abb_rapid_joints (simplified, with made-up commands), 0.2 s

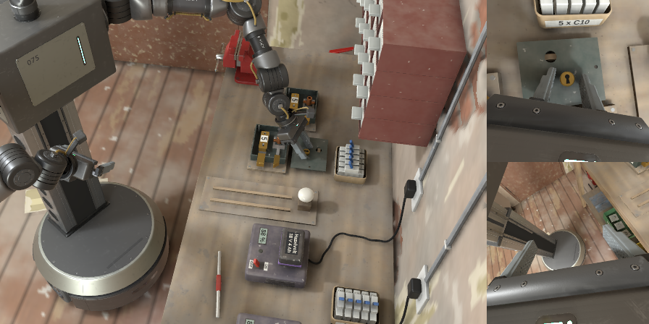R joints 75 45 -61 131 -65 26 -101, 354 -97 283, -30 69 -66, 94 32 -10, 110. L joints 86 51 -124 80 -28 -22 -48, 651 490 33, 55 15 -82, 26 -97 0, 40. Torso joints 783. Base. Camera 1265 -528 1431, -41 47 -78, 74 67 1
T_ROB_R: MoveAbsJ [75.4,44.7,-61.1,130.6,-65.2,25.7,-101.0], v10, fine, tool0;
T_ROB_R: g_MoveTo 110.0;
T_ROB_L: MoveAbsJ [85.8,50.8,-123.8,80.4,-27.9,-21.8,-47.6], v10, fine, tool0;
T_ROB_L: g_MoveTo 40.2;
Set_torso [782.8];
Set_base [0.0,0.0,0.0];

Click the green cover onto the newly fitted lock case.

T_ROB_L: MoveAbsJ [85.8,50.7,-123.7,80.4,-27.9,-21.7,-47.6], v10, fine, tool0;
T_ROB_L: g_MoveTo 0.2;
